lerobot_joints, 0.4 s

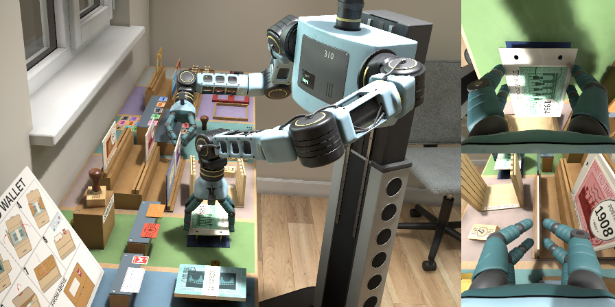R joints -30 33 36 101 97 -85 5, 343 -381 93, 39 71 -59, 87 -49 0, 14, tips 19 -15 131, 19 15 131, -19 15 131, -19 -15 131. L joints 77 17 -106 90 76 -69 -129, 426 19 40, 0 -1 -100, 90 -43 1, 97, tips 19 57 132, 19 -57 132, -19 -57 132, -19 57 132. Torso joints 712. Base. Camera 959 1081 795, -44 -79 -42, -89 46 6
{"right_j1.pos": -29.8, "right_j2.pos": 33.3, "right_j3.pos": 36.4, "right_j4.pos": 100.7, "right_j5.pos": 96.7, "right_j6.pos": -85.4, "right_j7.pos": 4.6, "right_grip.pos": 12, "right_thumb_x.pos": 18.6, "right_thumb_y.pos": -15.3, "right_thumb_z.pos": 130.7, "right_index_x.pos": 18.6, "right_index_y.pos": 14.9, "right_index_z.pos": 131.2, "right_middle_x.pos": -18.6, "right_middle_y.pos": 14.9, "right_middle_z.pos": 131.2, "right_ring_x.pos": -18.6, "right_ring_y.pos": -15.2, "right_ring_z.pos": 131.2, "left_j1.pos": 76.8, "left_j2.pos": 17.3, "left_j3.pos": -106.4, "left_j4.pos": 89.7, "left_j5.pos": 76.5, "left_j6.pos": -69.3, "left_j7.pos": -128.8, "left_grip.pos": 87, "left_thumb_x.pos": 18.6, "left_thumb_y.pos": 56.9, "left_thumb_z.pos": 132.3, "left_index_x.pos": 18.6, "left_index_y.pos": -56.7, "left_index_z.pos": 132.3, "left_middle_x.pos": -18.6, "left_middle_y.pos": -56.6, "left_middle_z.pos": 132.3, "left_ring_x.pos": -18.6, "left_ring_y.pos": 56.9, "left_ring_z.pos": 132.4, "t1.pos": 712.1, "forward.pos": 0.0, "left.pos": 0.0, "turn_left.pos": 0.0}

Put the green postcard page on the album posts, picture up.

{"right_j1.pos": -29.8, "right_j2.pos": 33.3, "right_j3.pos": 36.3, "right_j4.pos": 100.7, "right_j5.pos": 96.4, "right_j6.pos": -85.2, "right_j7.pos": 4.6, "right_grip.pos": 13, "right_thumb_x.pos": 18.6, "right_thumb_y.pos": -15.3, "right_thumb_z.pos": 130.6, "right_index_x.pos": 18.6, "right_index_y.pos": 14.9, "right_index_z.pos": 131.2, "right_middle_x.pos": -18.6, "right_middle_y.pos": 14.8, "right_middle_z.pos": 131.1, "right_ring_x.pos": -18.6, "right_ring_y.pos": -15.3, "right_ring_z.pos": 131.1, "left_j1.pos": 76.2, "left_j2.pos": 16.9, "left_j3.pos": -106.7, "left_j4.pos": 88.8, "left_j5.pos": 76.1, "left_j6.pos": -68.9, "left_j7.pos": -129.0, "left_grip.pos": 74, "left_thumb_x.pos": 18.6, "left_thumb_y.pos": 48.7, "left_thumb_z.pos": 134.0, "left_index_x.pos": 18.6, "left_index_y.pos": -42.6, "left_index_z.pos": 134.6, "left_middle_x.pos": -18.6, "left_middle_y.pos": -42.5, "left_middle_z.pos": 134.6, "left_ring_x.pos": -18.6, "left_ring_y.pos": 41.8, "left_ring_z.pos": 134.9, "t1.pos": 712.1, "forward.pos": -0.1, "left.pos": 0.1, "turn_left.pos": 0.0}
